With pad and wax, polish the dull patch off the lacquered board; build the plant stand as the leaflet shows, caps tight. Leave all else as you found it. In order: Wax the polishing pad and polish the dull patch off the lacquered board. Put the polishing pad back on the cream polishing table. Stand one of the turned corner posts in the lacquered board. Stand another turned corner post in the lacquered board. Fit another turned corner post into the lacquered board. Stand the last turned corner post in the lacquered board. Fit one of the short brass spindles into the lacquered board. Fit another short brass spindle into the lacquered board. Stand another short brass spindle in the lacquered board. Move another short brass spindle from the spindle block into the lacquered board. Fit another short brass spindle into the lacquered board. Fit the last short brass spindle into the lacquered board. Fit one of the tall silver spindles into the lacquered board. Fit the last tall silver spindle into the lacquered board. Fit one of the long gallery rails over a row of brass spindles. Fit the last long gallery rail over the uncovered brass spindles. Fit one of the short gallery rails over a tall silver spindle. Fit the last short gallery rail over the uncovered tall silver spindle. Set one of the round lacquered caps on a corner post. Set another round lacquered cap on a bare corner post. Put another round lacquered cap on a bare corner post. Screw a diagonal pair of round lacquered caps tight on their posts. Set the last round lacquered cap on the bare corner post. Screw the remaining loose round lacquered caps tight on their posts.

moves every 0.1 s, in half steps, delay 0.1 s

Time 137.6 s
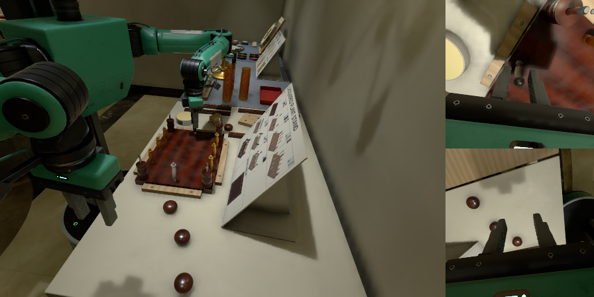C535 R454585314501600500402501521043e361548308 L481614450501600500528500404028e503555539

L533446528499506502504
L560478546500510500500
L577502559500512500504e485502562
L583512561500514500500e483504562
L583514561500514500503
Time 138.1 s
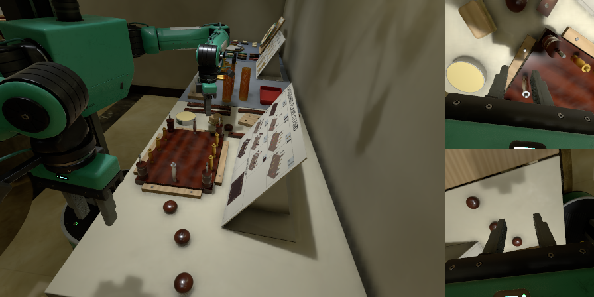C535 R454585314501600500402501521043e362548308 L495606460500600500520500402036e500550550

L581514560501514498500
L581514560501512498503
L582516562500512500500
L581516560500512500503e485508537
L581516560499512497500e489506526
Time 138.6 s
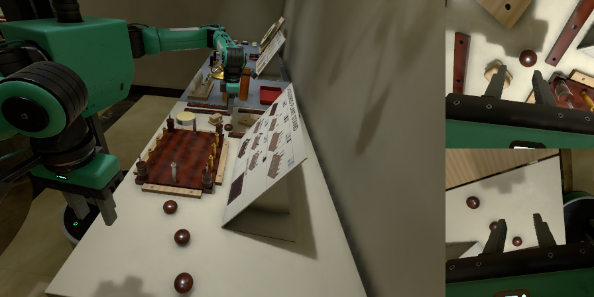C535 R454585314501600500402501521043e362549308 L518611476500600500508500400045e495554564

L579518559501512498500e488506521
L581520560501512498500e493508514
L581516558501510498500e494508511
L581516558500510500500
L579518559500510500500
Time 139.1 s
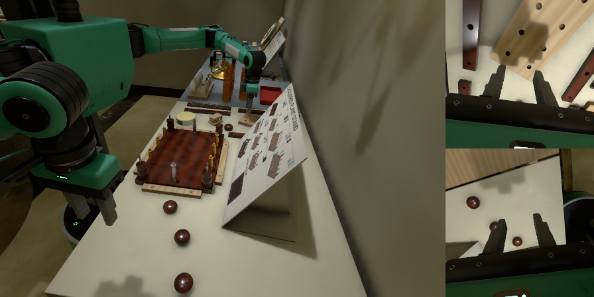C535 R454585314501600500402501521043e362548308 L540616492500600500497500400045e492555571

L580518557499510497500
L576520556499508497500
L571520552501506498500
L563520545501504498500e512502479
L553522537e512502477
